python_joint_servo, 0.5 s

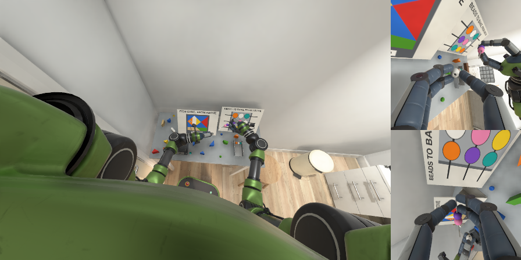R joints 2 -6 92 94 -48 88, 569 -72 189, 51 57 -64, -47 -43 -77, 0, tips 0 -7 146, 12 8 147, -12 8 147. L joints 2 -16 89 106 -70 43, 463 41 157, 61 -64 -47, -5 -62 78, 8, tips 0 14 145, 12 -13 147, -12 -10 147. Torso joints 813. Base. Camera 91 20 957, 42 14 -90, 32 -95 0
right.servo_j([0.028, -0.099, 1.606, 1.632, -0.831, 1.532])
right.gripper.move(0.000)
right.move_thumb(0.000, -0.007, 0.146)
right.move_index(0.012, 0.008, 0.147)
right.move_middle(-0.012, 0.008, 0.147)
left.servo_j([0.029, -0.277, 1.548, 1.850, -1.216, 0.759])
left.gripper.move(0.008)
left.move_thumb(0.000, 0.014, 0.145)
left.move_index(0.012, -0.013, 0.147)
left.move_middle(-0.012, -0.010, 0.147)
torso.move(0.813)
base.move(0.000, 0.000, 0.000)

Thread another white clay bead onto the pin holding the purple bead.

right.servo_j([0.028, -0.101, 1.609, 1.632, -0.831, 1.532])
right.move_thumb(0.000, -0.002, 0.144)
right.move_index(0.012, 0.003, 0.145)
right.move_middle(-0.012, 0.003, 0.145)
left.servo_j([-0.032, -0.153, 1.223, 2.248, -1.514, 0.303])
left.gripper.move(0.000)
left.move_thumb(0.000, 0.011, 0.144)
left.move_index(0.012, -0.009, 0.145)
left.move_middle(-0.012, -0.007, 0.145)
